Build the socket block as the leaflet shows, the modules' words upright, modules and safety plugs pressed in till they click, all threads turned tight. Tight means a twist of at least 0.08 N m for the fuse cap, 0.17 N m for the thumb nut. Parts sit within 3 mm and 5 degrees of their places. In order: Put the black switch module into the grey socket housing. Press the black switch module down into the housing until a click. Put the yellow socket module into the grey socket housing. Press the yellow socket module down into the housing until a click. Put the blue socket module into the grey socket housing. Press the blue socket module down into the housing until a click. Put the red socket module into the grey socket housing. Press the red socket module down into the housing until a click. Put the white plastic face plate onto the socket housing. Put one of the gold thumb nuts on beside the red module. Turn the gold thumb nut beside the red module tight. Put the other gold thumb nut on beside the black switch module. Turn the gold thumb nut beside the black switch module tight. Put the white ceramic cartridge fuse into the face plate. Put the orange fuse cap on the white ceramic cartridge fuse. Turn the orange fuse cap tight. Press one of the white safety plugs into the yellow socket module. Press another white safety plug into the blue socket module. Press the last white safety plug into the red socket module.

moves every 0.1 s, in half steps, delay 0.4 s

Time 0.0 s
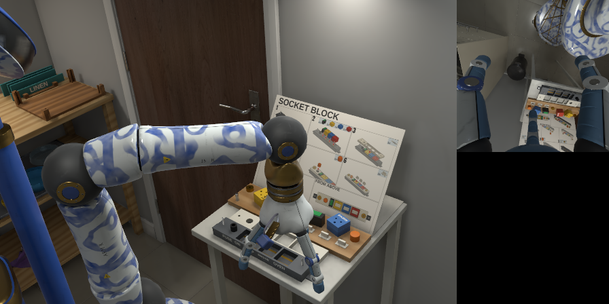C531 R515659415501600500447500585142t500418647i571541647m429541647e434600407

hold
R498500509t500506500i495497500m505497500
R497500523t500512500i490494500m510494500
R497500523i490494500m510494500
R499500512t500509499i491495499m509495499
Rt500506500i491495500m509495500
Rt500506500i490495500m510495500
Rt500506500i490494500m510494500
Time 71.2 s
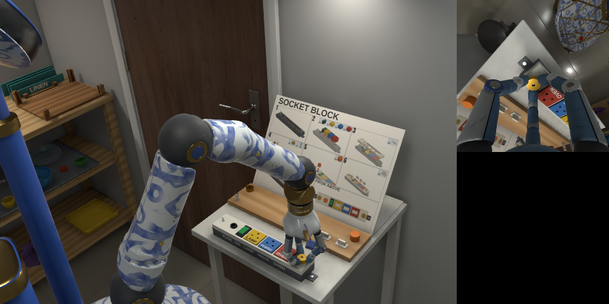C531 R529718476502600499413502549019t500484646i516509646m485509646e473608440

R498500499499618502500
R500500500499618502500
R500502500500618500500
R498500499501618498500
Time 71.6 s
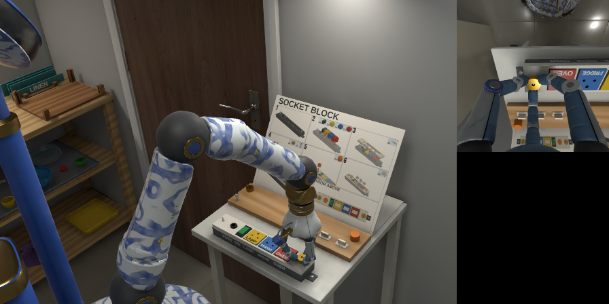C531 R529718476501600499481502598018t500484646i516509646m485509646e471608443

R498500499500618500500
R500502500500618500500
R500500500500620500500
R499500502500618500500
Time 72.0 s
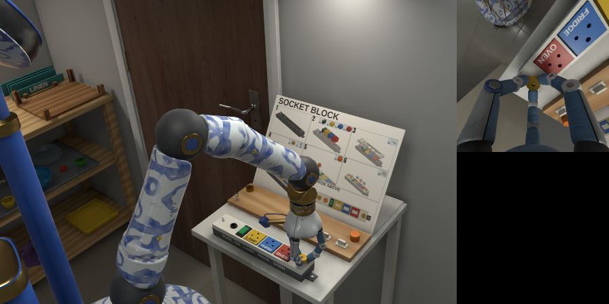C531 R528718476499600499553502585018t500483646i516508646m485509646e470608446

R499502502500618500500
R500500500500618500500
R500500500500618500500
R502502501500618500500i486494493m510492495e486502524
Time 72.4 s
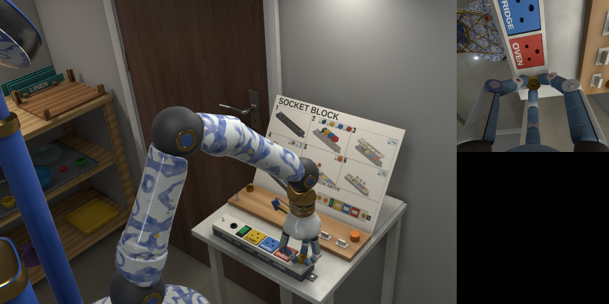C531 R528718476499600501600501504018t500483646i516508646m486509646e468608448

R502500501500620500500
R502500501500620500500
R502502501500618500500
R500502500498618499500t500508497i490495496m509495496
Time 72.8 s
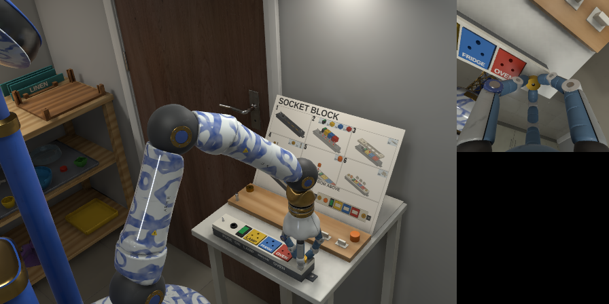C531 R528718476500600502568501427019t500483646i516508646m485509646e466608451

R500500500498618499500t500503499i497498499m503498499
R502500501500612500500t500499500i501500500m500501500
R503502500500572500500t500499500i501501500m499501500
Rt500498500i501501500m498501500
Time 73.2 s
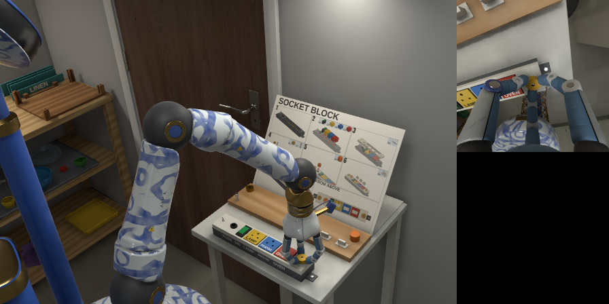C531 R528718476501600502499502400019t500483646i515509646m484508646e463609456

R500500500500504500500t500497500i502501500m498501500
Rt500496500i503502500m497502500
hold
Rt500497500m497502500
